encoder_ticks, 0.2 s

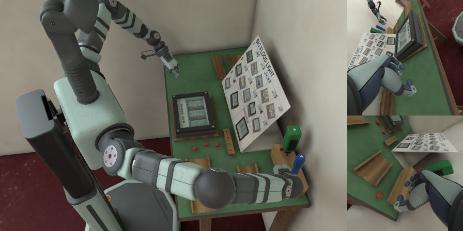R joints 133 55 6 85 1 -35 -105, 518 -408 886, 13 -7 -99, 53 85 1, 17, tips 13 17 91, 14 57 91, 5 37 62, -8 34 55. L joints 129 42 -7 98 -25 -30 -110, 474 304 854, 21 -3 -98, -16 99 -6, 20, tips 14 -17 90, 14 -62 91, 5 -37 62, -8 -34 56. Torso joints 711. Base. Camera 39 -706 1869, 24 59 -77, 88 -46 -8
3559,2678,2114,3014,2057,1652,858,17,13,17,91,14,57,91,5,37,62,-8,34,55,3510,2521,1972,3161,1759,1707,798,20,14,-17,90,14,-62,91,5,-37,62,-8,-34,56,711,0,0,2048

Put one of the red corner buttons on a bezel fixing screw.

3438,2685,2149,2968,1999,1680,850,12,14,24,89,15,52,89,6,37,62,-9,34,55,3511,2521,1972,3161,1759,1707,798,20,14,-18,90,14,-62,91,5,-37,62,-8,-34,55,711,0,0,2048
